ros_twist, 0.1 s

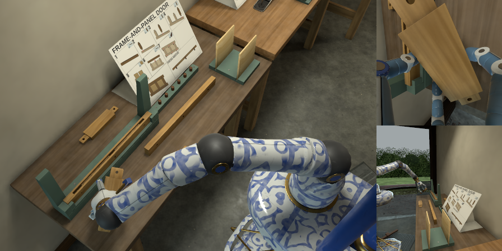R 567 394 115, 53 -26 -81, -70 40 -59, 65, tips 0 -39 146, 43 24 147, -31 13 145. Base. Camera 57 621 1242, 35 -45 -82, -79 -61 0

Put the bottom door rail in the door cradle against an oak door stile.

twist: {linear: {x: 0.057, y: 0.018, z: 0.077}, angular: {x: -0.44, y: -0.51, z: 0.40}}
gripper: {position: 0.050}
thumb: {thumb_x: 0.000, thumb_y: 0.000, thumb_z: 0.000}
index: {index_x: 0.000, index_y: 0.000, index_z: 0.000}
middle: {middle_x: 0.000, middle_y: 0.000, middle_z: 0.000}
cmd_vel: {linear: {x: 0.000, y: 0.000}, angular: {z: 0.00}}
